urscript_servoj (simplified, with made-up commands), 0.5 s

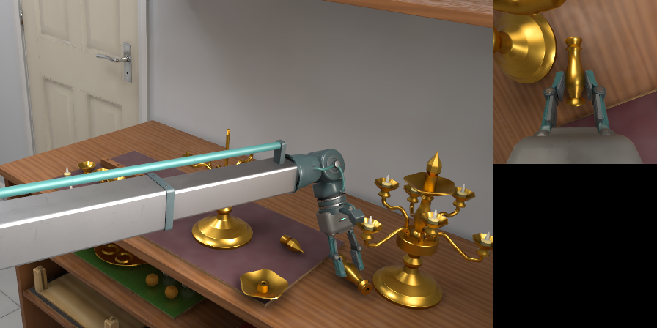R joints 14 88 268 268 -28 -85 104, 1002 -351 41, -6 -46 -88, -90 41 -15, 34. Torso joints 615. Base. Camera 54 -784 721, 72 56 -41, 64 -77 7
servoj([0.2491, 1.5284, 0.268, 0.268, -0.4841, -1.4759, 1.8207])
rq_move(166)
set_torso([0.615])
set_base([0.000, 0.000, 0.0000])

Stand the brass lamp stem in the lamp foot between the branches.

servoj([0.2639, 1.5273, 0.230, 0.230, -0.4857, -1.4676, 1.8086])
rq_move(255)
set_base([0.000, 0.000, -0.0001])
